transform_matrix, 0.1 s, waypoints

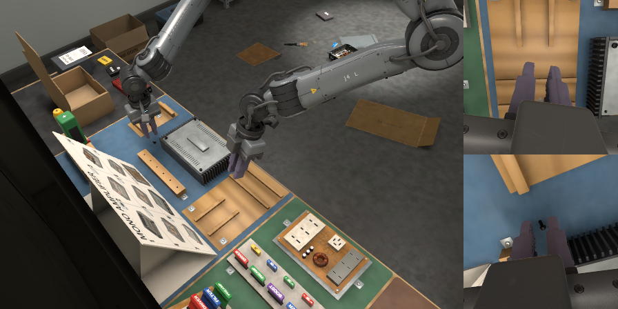R 323 -170 43, 0 0 -100, -98 18 0, 17. L 276 209 133, 33 -7 -94, -20 -98 0, 17. Base. Camera 645 677 868, -40 -53 -75, -74 66 -7
right matrix: -0.183 -0.983 -0.003 0.323 -0.983 0.183 0.004 -0.170 -0.004 0.004 -1.000 0.043; gripper: 0.017
left matrix: 0.922 -0.196 0.334 0.276 -0.184 -0.981 -0.068 0.209 0.340 0.001 -0.940 0.133; gripper: 0.017
base: 0.000 0.000 0.000

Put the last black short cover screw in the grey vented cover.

right matrix: -0.122 -0.993 0.005 0.325 -0.993 0.122 0.002 -0.170 -0.003 -0.004 -1.000 0.039
left matrix: 0.924 -0.191 0.331 0.276 -0.181 -0.982 -0.062 0.209 0.337 -0.002 -0.942 0.133
